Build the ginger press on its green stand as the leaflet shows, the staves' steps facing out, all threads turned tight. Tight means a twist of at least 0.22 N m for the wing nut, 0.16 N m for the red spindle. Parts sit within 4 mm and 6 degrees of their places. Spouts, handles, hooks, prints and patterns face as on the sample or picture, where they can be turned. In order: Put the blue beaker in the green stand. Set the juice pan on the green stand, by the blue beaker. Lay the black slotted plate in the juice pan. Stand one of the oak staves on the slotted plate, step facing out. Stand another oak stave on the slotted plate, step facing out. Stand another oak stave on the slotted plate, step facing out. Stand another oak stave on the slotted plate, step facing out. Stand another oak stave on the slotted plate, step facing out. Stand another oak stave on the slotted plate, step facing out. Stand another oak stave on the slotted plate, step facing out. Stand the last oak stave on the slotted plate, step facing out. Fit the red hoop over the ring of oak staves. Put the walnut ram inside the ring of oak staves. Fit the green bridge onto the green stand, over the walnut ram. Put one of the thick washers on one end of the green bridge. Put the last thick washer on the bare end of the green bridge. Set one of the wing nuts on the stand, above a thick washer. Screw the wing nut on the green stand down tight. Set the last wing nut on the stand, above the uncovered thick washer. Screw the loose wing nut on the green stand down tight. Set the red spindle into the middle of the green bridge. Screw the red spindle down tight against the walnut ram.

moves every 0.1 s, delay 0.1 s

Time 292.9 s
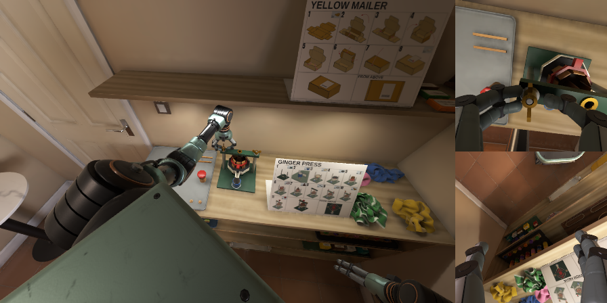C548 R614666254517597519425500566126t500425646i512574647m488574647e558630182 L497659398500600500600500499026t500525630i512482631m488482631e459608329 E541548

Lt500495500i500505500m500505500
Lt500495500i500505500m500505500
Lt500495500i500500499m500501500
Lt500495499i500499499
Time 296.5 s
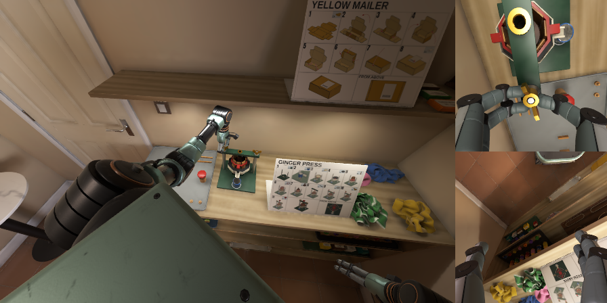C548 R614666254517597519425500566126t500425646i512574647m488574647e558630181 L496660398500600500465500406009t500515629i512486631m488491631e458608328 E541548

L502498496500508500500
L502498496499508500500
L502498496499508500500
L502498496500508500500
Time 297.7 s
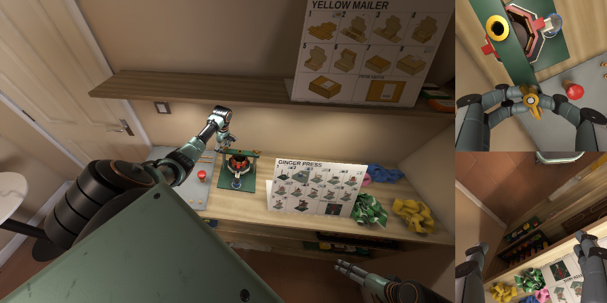C548 R614666254517597519425500566126t500425646i512574647m488574647e558630181 L496660398500600500440500420009t500515629i512486631m488491630e458608328 E541548

L501498497500499500500
hold
hold
hold
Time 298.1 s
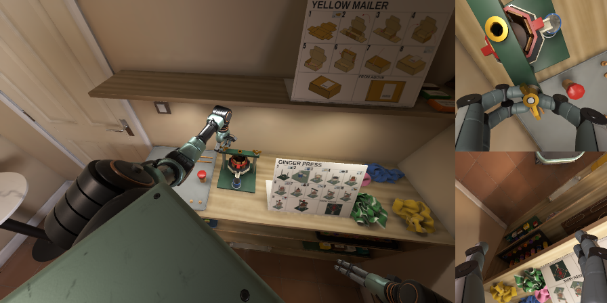C548 R614666254517597519425500566126t500425646i512574647m488574647e558630181 L496660398501600500440501420009t500515629i512486631m488491631e458608328 E541548

hold
L500498498500500500500
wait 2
Li500517490
L500498498500500500500
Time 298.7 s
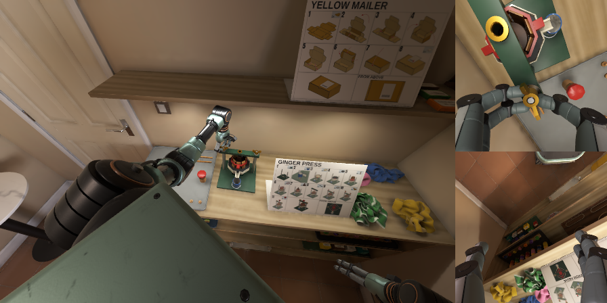C548 R614666254517597519425500566126t500425646i512574647m488574647e558630181 L496660399501600500440501420009t500515629i512486631m488491630e458608329 E541548

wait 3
Lt500488493i500516490m500509493
Lt500494497i500508496m500505497
Lt500501500i500501500m500499500
Lt500502500i500499500m500498500
Lt500503500i500497500m500497500
L500499498t500503500i500496500m500496500
Lt500508501i500492499m500488500
Li500490499m500487500
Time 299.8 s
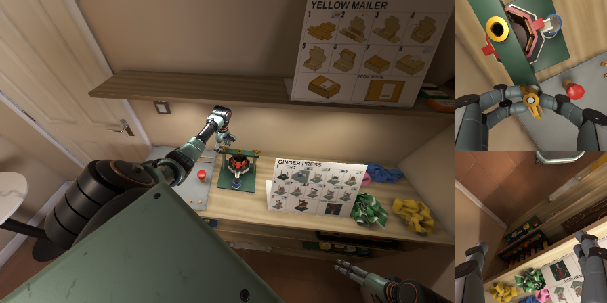C548 R614666254517597519425500566126t500425646i512574647m488574647e558630181 L496660399501600500440501420015t500518629i512483631m488489631e458608329 E541548

Lt500505500i500494499
hold
hold
Li500501500
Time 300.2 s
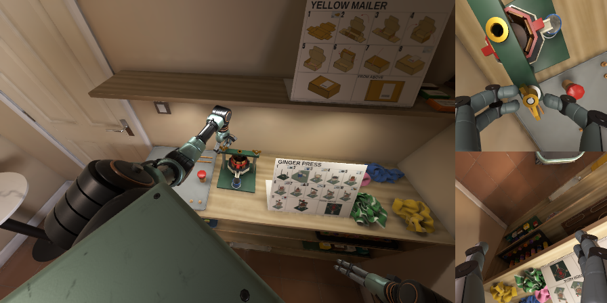C548 R614666254517597519425500566126t500425646i512574647m488574647e558630182 L496660399501600500440501420032t500525630i512475630m488476631e458608329 E541548

hold
L500494499500501500500
L500487498
L498483499501501501500
L495483499t500501500i500499500m500499500
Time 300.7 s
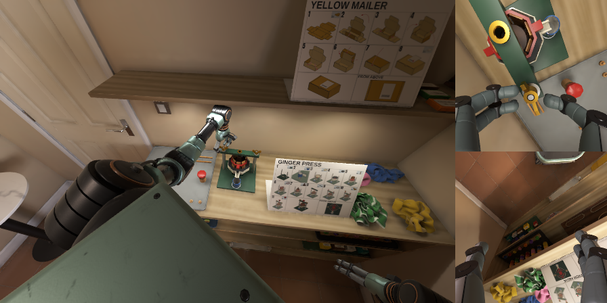C548 R614666254517597519425500566126t500425646i512574647m488574647e558630181 L496657399501600500439501420032t500525630i512476630m488476631e457608329 E541548

L491486501501501502500t500509501i500491502m500491502
L486490504502502503500t500512507i500484511m500485511
L477494507503503504500t500513510m500486510
L467500508505504506500
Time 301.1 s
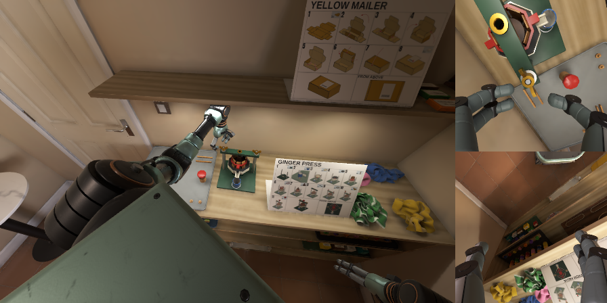C548 R614666254517597519425500566126t500425646i512574647m488574647e558630182 L492652400497600503438500422051t500534633i512466637m488465637e455607330 E541548

L460504502507506508500
L457506491509507510500
L459507477511508511500t500502501
L464508465512508512500t500501500
